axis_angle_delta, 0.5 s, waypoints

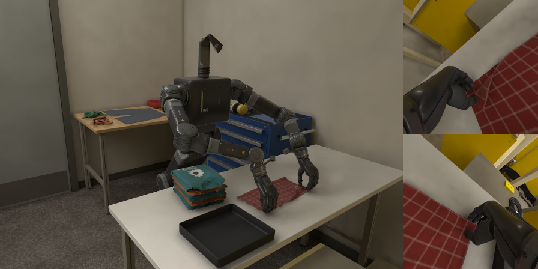R 572 -86 822, -15 0 -99, 99 -1 -15, 19, tips 15 30 124, 21 64 126, 4 64 125, -13 64 122, -28 66 109. L 547 213 822, -15 1 -99, -99 0 15, 19, tips 15 -30 125, 21 -64 125, 4 -64 125, -12 -64 121, -28 -66 109. Base. Camera 1322 -999 1482, -77 57 -29, 60 80 2

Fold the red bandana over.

right position: 0.3 0.0 0.0; rotation: 0.00 -1.00 0.00 3.2; gripper: 2.4; thumb: 0.0 -0.3 0.0; index: 0.0 0.2 0.0; middle: 0.0 0.3 0.0; ring: 0.0 0.3 0.0; little: 0.0 0.3 0.0
left position: 0.2 0.0 0.0; rotation: -0.10 -0.99 0.01 3.0; gripper: 2.6; thumb: 0.0 0.4 0.0; index: 0.0 -0.4 0.0; middle: 0.0 -0.4 0.0; ring: 0.0 -0.3 0.0; little: 0.0 -0.4 0.0
base: 0.0 0.0 0.0
